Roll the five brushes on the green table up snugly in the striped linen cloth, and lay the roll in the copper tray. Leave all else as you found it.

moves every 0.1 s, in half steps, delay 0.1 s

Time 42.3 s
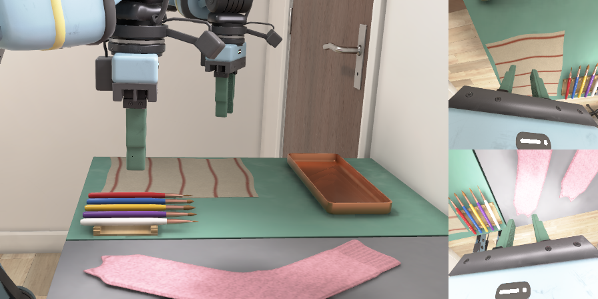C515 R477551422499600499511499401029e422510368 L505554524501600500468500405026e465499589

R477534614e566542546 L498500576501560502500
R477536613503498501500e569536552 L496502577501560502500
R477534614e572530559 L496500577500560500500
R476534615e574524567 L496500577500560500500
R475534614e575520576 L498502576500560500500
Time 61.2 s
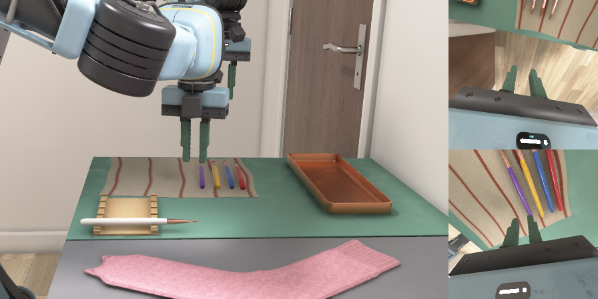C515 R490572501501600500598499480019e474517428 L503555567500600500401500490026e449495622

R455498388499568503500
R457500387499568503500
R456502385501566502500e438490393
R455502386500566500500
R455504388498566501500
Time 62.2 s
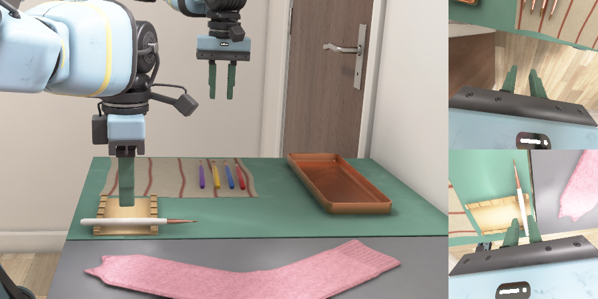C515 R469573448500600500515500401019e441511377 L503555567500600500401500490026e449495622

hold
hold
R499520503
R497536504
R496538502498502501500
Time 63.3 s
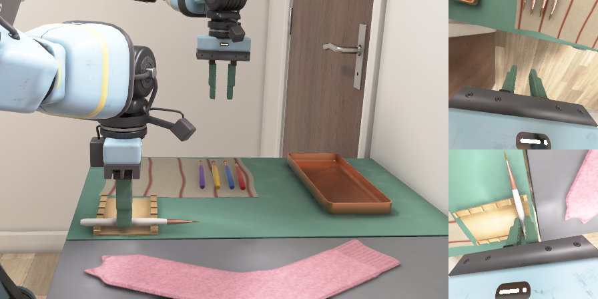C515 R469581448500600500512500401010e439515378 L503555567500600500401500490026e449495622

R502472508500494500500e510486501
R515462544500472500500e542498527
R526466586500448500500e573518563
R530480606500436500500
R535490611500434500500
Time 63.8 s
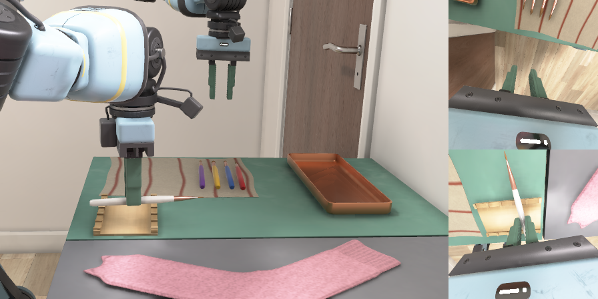C515 R471575455500600500526500404010e448515384 L502555567500600500401500490026e449495622

R533498612500434500500
R533500612500434500500
R535500611499434498500
R534502609499434498500e552492606
R534508609500434500500
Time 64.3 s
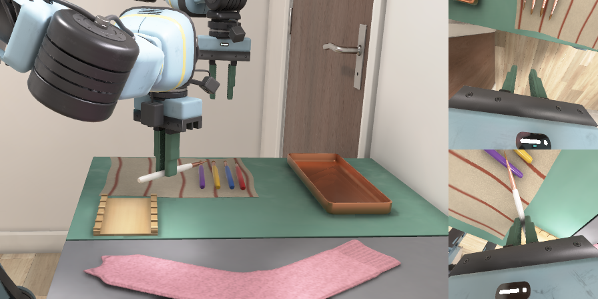C515 R481573488500600500582500442010e467520412 L503555567500600500401500490026e449495622

R530518602502434499500
R523528576502432499500
R516532546502438499500
R506532520502462499500
R500530504502486499505
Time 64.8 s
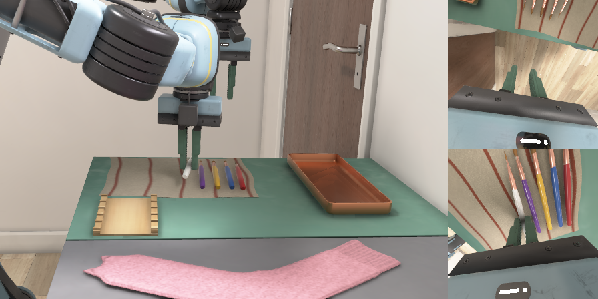C515 R488579511500600500600500501010e474519435 L503555567500600500401500490026e449495622

R500518500
hold
R500500500
hold
hold
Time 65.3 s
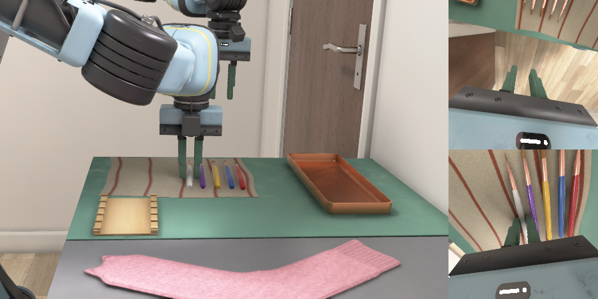C515 R488583512500600500600500507015e473520436 L503555567500600500401500490026e449495622

R500484500 L505508488500502500500
R504468498500500500509 L512518475
R526454481 L518528458
R551450464498500501507 L523536447500502500500
R567466452 L524540439
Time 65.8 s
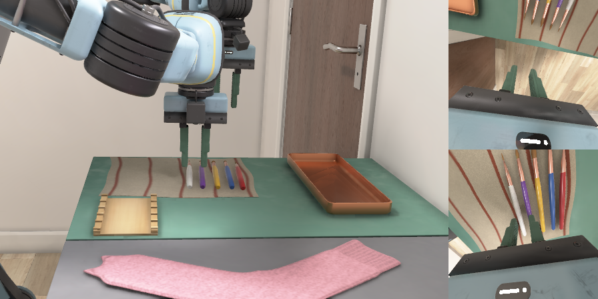C515 R492575509500600500600500507026e474518434 L506559560500600500400500491026e452497618

R575486446500500500500e504474470 L524542439
R581498443 L524544444
R578502447 L523546449499502498500
R558512460 L514542467e512516464
R538516473 L505534488500502500500
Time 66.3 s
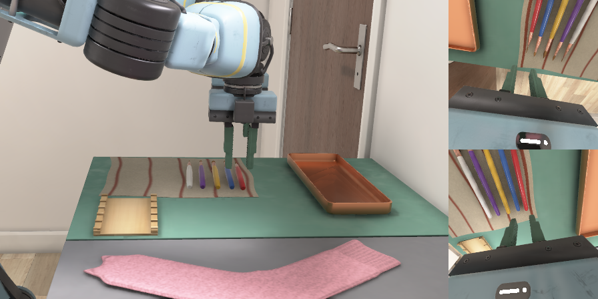C515 R512573495499600500600501507026e475512428 L512571545500600500400500493026e460504602

R517510486 L502518499
hold
R500500500
hold
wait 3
R499500503
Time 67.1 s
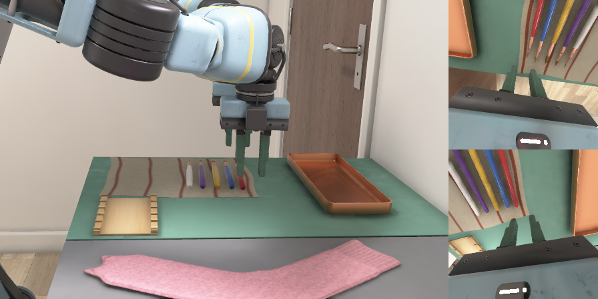C515 R516575492500600500600500507026e475512427 L512575545500600500400500493026e460506600

hold
hold
hold
R498516501 L500516509
R497530504 L501530515
R499538503 L501540515
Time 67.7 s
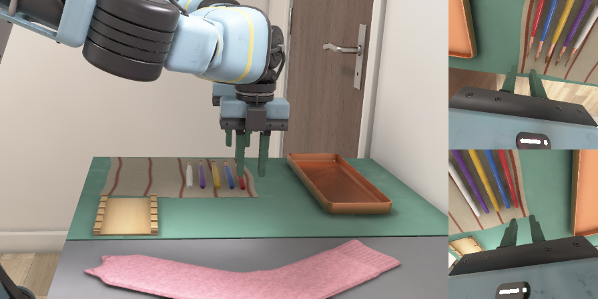C515 R515576493500600500600500507026e475512427 L512576545500600500400500493026e460506600

R501532502 L502536508
R500528500 L499530503
R499518503 L500520500
R501508502
hold
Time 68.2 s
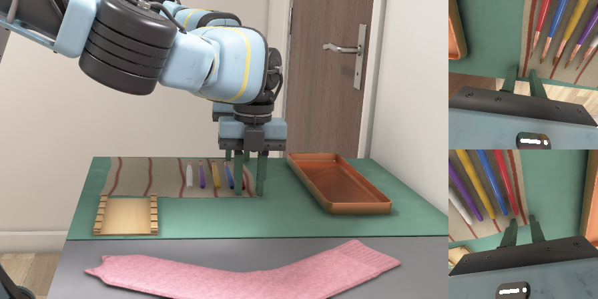C515 R515584493500600500600500507026e474516429 L512583547500600500400500493026e459510599

hold
R499504498499500498490 L498508501500500500486
R499504498499500498490 L497504499500500500474
R499504498500502500491
R499504498500502500492 L500504500
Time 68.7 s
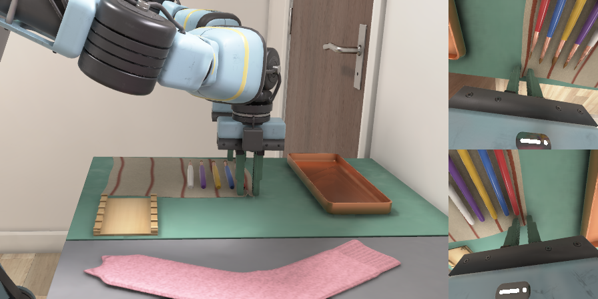C515 R515584493500600500600500507016e474516429 L512583547499600500400499493008e459510599

R499502498500500500500
R502504499500500500495
R502504499
hold
hold
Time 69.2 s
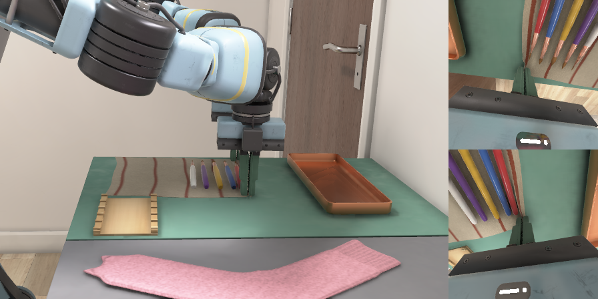C515 R515584493500600500600500506002e474516429 L512583547500600500400500493002e459510600

hold
R496492497 L494492501
R490480499 L489480501
R483462498 L482462501
R473452496e504476478 L472452499e496472527
R462454498 L462452498
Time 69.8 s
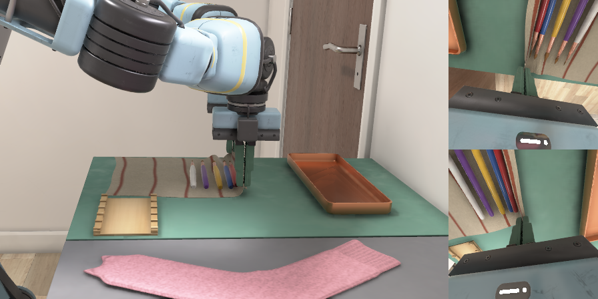C515 R512578493500600500600500506002e474515427 L509578547500600500400500493002e458508602

R455462497 L453460498500500500500
R450472495 L447474499
R444486496 L444486496
R442506497 L442504497
R445522495 L444520498
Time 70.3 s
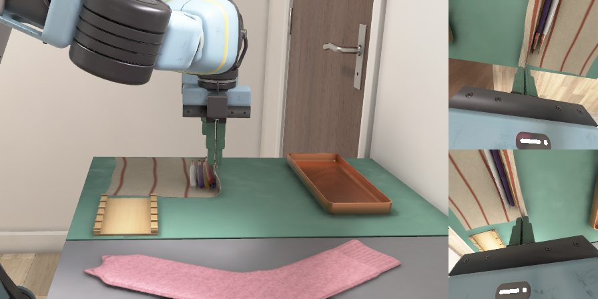C515 R498570492501600500600499506002e473512420 L495570546501600500400501493002e456504611

R455536497 L453536498
R467544497 L464544497e491518505
R478540498 L476540497
R487530498500500500512 L488528499500500500512
R495516498 L493516499
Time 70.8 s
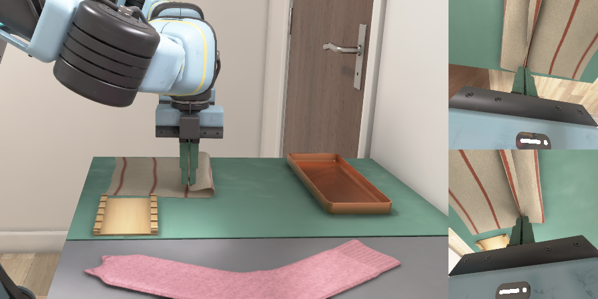C515 R489580491500600500600500506002e470517417 L485579546500600500400500493002e453508614

R496506500 L497506499
hold
hold
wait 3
R500484500 L498484501
R493468499500500500512 L491468500500500500512
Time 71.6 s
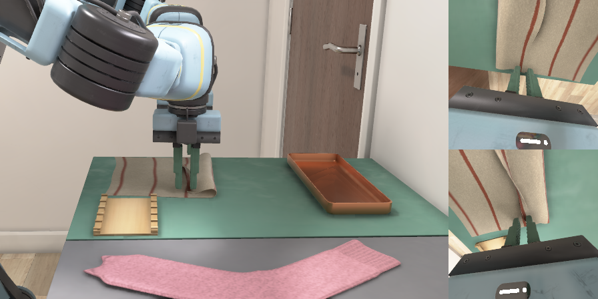C515 R488581491500600500600500506014e470519417 L485581546500600500400500493014e452509613

R457460496e502480487 L456460494
R415462494 L414466487
R391476491 L390480482
R385496489 L389496483e492510506
R409510492 L411508487
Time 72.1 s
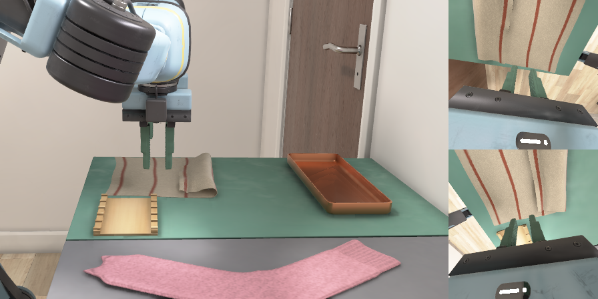C515 R472572490501600500600499506026e469516413 L469572543501600500400501493026e450508617

R441518496 L442514490
R472514499 L472512495
hold
R500500500
hold
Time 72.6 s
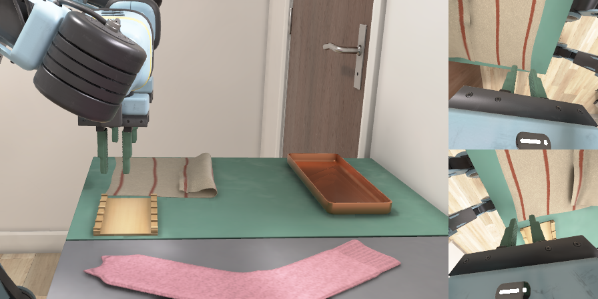C515 R458575489501600500600499506026e467521412 L455575541500600500400500493026e449510617

hold
hold
R502500499
R504500498
hold
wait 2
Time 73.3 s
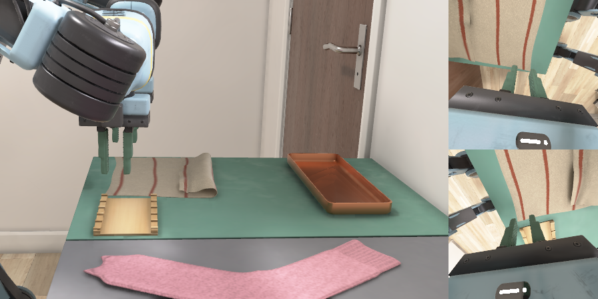C515 R459575489500600500600500506026e466521412 L455575541500600500400500493026e449510617

R495514496 L496516502
R494530492 L494530506
R494538492 L494534506
R495534496 L496532502
R499526498 L498526501
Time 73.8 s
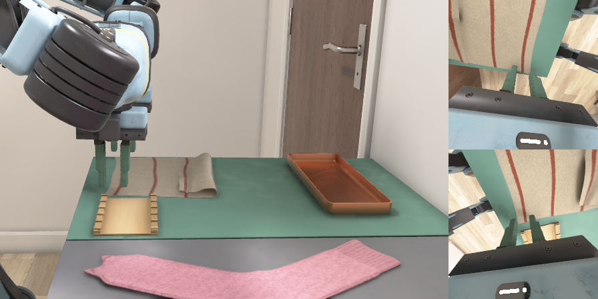C515 R457581487500600500600500506026e465523411 L454581542500600500400500493026e448513617

R500520500500498500486 L500518500500500500486
L502510499
R503506501500500500490 L502504499500500500483
R503506501500500500494 L503502501
R504506500500500500494 L504502500
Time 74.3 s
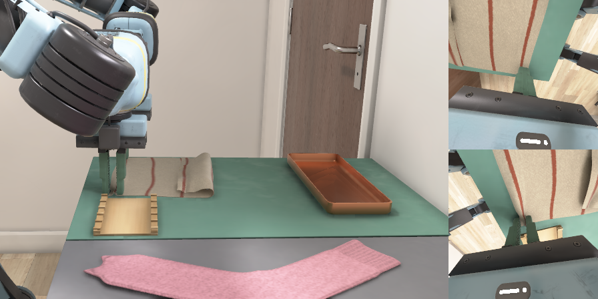C515 R458584487501600500600499507016e464524411 L454584542500600500400500493000e447515617

R502506499498500501495
hold
hold
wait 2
L501484502500500500517
L501468502500500500526
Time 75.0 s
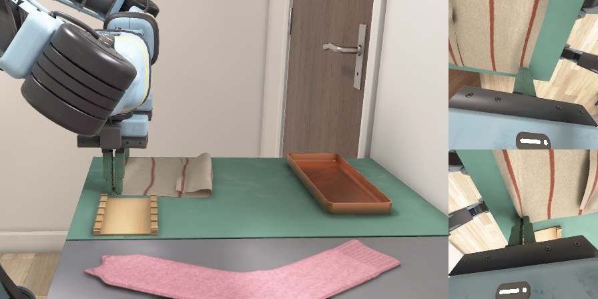C515 R458584488500600500600500507005e464524411 L454584542500600500400500493000e447515617

L502458499
L502462499
L500476500
hold
hold
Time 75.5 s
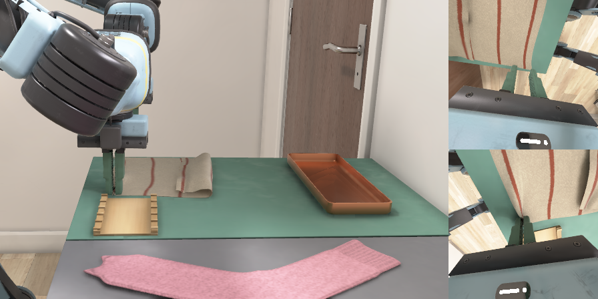C515 R458584488500600500600500507005e464524411 L455575542500600500400500493026e448511618

hold
L499514498
L497530499
L497536499e498512496
L499534498
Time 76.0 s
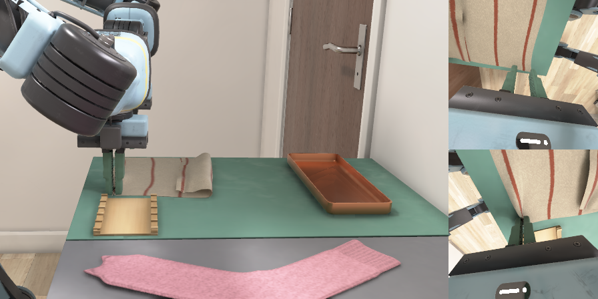C515 R458584488500600500600500507005e464524411 L454578542500600500400500493026e448513618

L499526498
L500520500500500500486
hold
L503506501500500500490
L503506501500500500494
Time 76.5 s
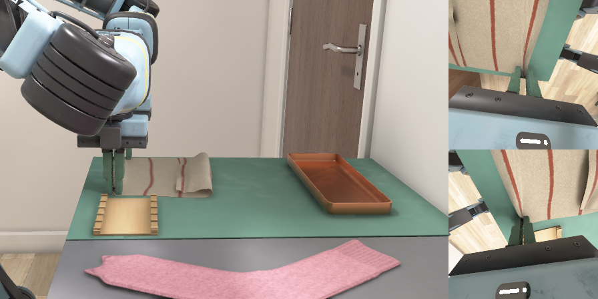C515 R458584488500600500600500507005e464524411 L454584541500600500400500493014e448515617

L503506501500500500493
L503506501
L503506501501500502495
hold
L501506502
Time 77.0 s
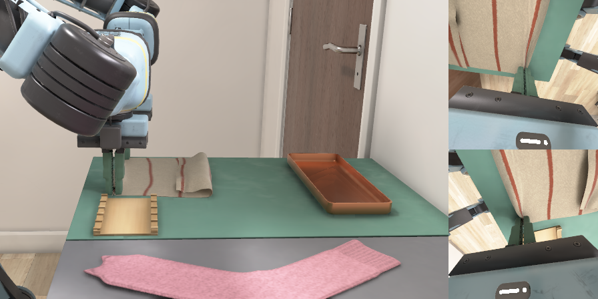C515 R458584488500600500600500507005e464524411 L454584541500600500400500494002e448515617

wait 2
R509490500 L508488502
R518470499 L518468504
R531440504e520460499 L531440504
R541420505 L541422505
R556420506 L554420507
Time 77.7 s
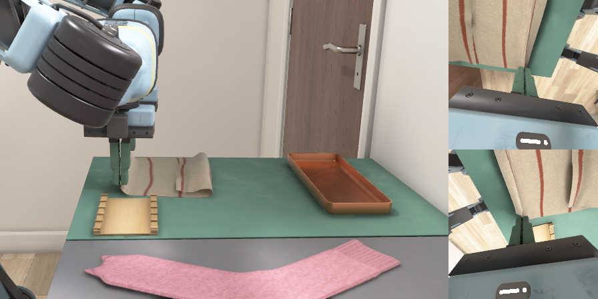C515 R462577488500600500600500507003e466520411 L458577542500600500400500493002e449511617

R567430507501500502500 L566430508
R579440507 L577440508
R585450506 L586450508
R591466508 L592466510
R595482508 L596482510e518480479
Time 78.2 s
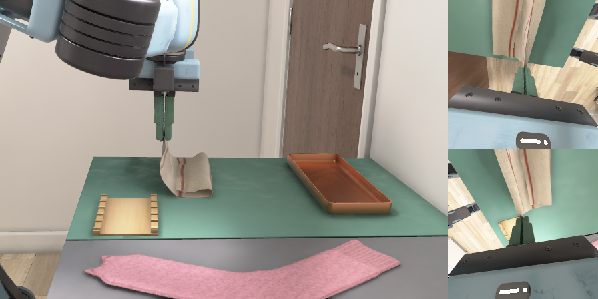C515 R481559489499600500600501507003e472509413 L477558544499600500400499493002e453499617

R593508509 L595508508e520492473
R593530509 L591530508e518508470
R583554507 L582554508e516522466
R572566507 L574568508
R559580504 L560580506
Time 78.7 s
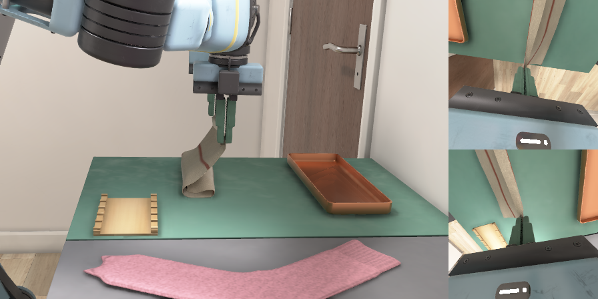C515 R506562492499600500600501507003e475508421 L502562546499600500400499493002e458499609

R549584503e498526535 L548582504
R533572503 L531572504
R520550503500500496516 L519552501499500498516
R507530501 L510530501
R506510499
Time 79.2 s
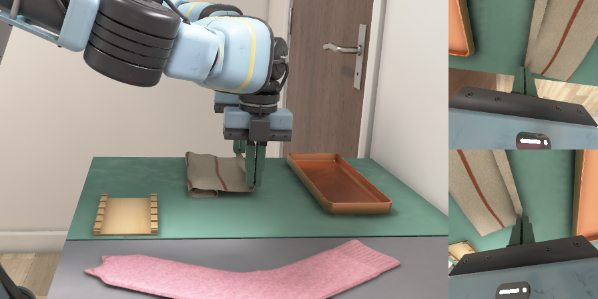C515 R517581493499600500600501507003e475514430 L513580547499600500400499493004e460508600

L502502499
hold
hold
hold
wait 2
R500484500 L500484500
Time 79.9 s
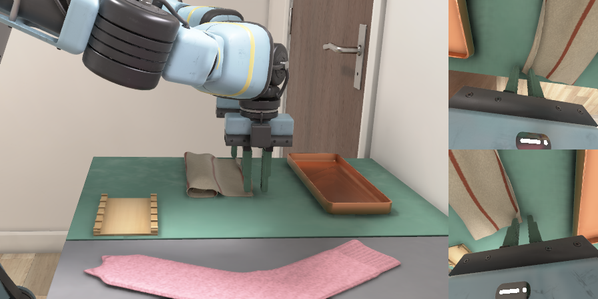C515 R518582493500600500600500507019e475515430 L514581548500600500400500493018e460509599

R498466501500500500516 L497466499500500500516
R484448500 L485450497
R467444497 L466448496
R446462497 L445462491e490478533
R434488495 L434488488
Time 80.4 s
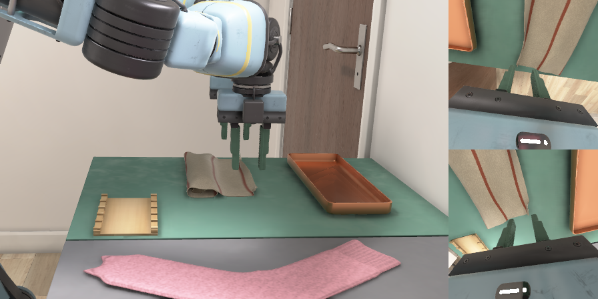C515 R513571493501600500600499507035e475511426 L509571547500600499400500493034e459505603

R444508494 L444508489
R464516497 L465516494
R484512500 L485510497
hold
L500502500
